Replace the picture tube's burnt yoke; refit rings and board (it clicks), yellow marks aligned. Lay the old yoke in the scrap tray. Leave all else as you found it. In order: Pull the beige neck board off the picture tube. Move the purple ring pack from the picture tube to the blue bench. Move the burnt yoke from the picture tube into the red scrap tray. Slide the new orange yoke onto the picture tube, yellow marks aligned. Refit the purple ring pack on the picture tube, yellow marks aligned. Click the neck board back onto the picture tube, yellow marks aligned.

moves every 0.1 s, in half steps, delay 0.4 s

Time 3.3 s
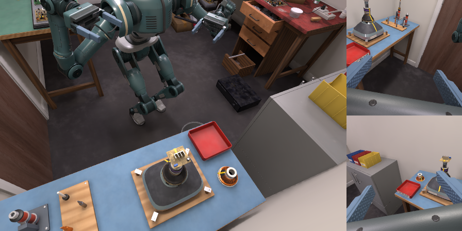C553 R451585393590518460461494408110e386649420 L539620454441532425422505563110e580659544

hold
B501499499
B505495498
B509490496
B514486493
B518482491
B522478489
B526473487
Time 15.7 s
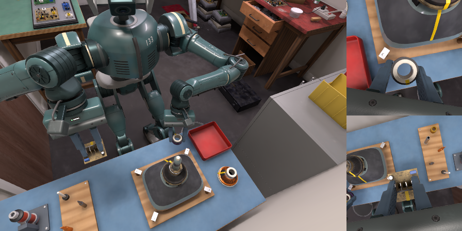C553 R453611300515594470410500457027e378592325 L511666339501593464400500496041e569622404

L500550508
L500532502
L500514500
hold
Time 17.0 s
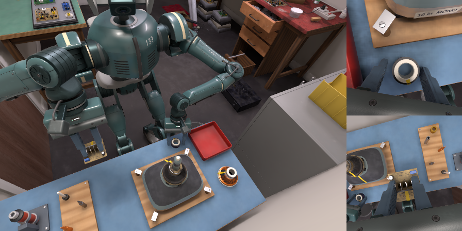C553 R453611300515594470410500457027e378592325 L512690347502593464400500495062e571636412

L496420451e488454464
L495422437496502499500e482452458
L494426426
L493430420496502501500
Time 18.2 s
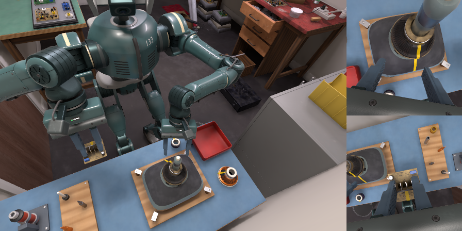C553 R453611300515594470410500457027e378592325 L509651316501592460400500498065e559615392

L502516492
hold
hold
hold
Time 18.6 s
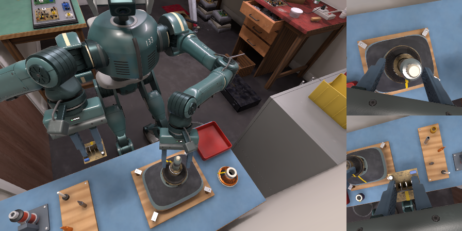C553 R453611300515594470410500457027e378592325 L508645304501591458400500499065e551612386

L500502498500500500460
L499504498500500500460
L498504500500500500460
L500502500500500500460
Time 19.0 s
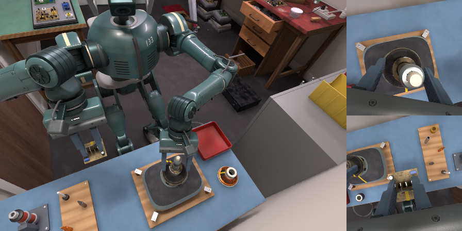C553 R453611300515594470410500457027e378592325 L508647303501591458400500499065e551613386

L502500500500500500460
L500496500500500500490
L500474500500500500490
L500448500500500500490
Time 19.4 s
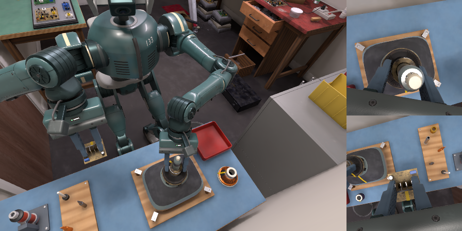C553 R453611300515594470410500457027e378592325 L508647302501591457400500499041e550613386

L500426500500498500500
L500416502500496500500
L500412502500492498500
L500412500500490500500
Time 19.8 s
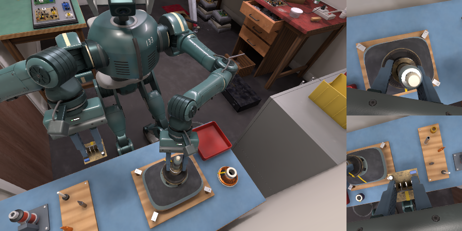C553 R453611300515594470410500457027e378592325 L508644302501591458400500499039e550612386

L500416500500490500500
L501424504498490500500
L511448515498490500500
L524474527500490500500
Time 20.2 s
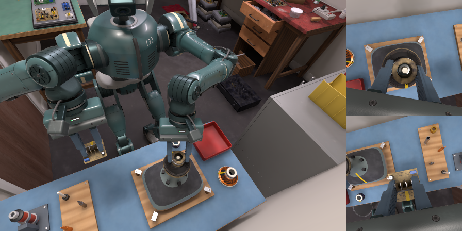C553 R453611300515594470410500457027e378592325 L508626302503591458400501494039e547602385

L542504546500490500500
L552528563500490500500
L561546571500490500500
L559556570500490500500
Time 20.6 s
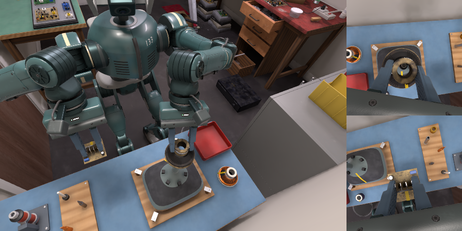C553 R453611300515594470410500457027e378592325 L510612305506591458401500487039e543593385

L557562568502490500500
L556566566502490500500
L554570565500490500500
L552570563500490500500
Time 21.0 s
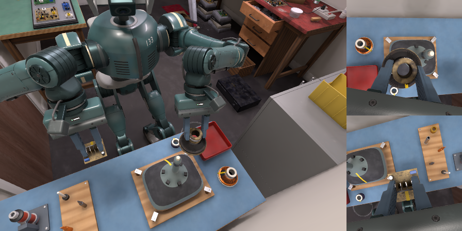C553 R453611300515594470410500457027e378592325 L521619318509590458402500479039e557597394

L549570560502490500500
L549574560502490500500
L548576555500490500500
L547578553500490500500
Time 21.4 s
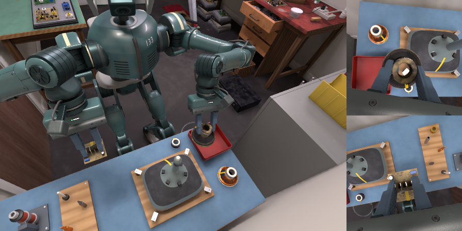C553 R453611300515594470410500457027e378592325 L533633332512590458404500472039e571607407

L541582550500490500500
L535582542500490500500
L524568529502492500500
L513548516502494500500
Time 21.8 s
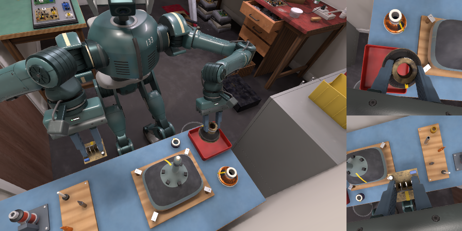C553 R453611300515594470410500457027e378592325 L544650344515590460406500465039e580616423

L503526505
hold
hold
hold
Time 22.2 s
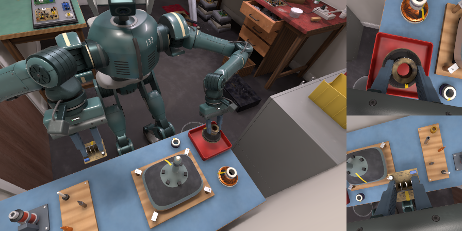C553 R453611300515594470410500457027e378592325 L551666352517591462409500459039e583624436

L500518500498500500500
L500538500
L500546500
L500544500
L500534500
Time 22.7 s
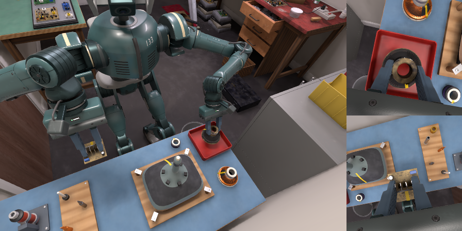C553 R453611300515594470410500457027e378592325 L551668353518591462409500458039e583625436

L500524500
hold
L500504502
hold
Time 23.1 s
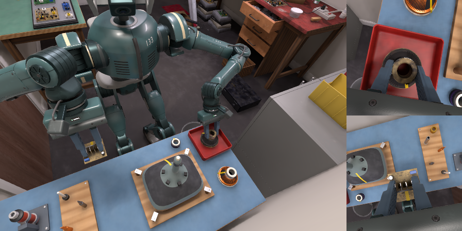C553 R453611300515594470410500457027e378592325 L551678353518590461409500458039e582629437

hold
L500504500500500500527
L500500500
hold
L500494500
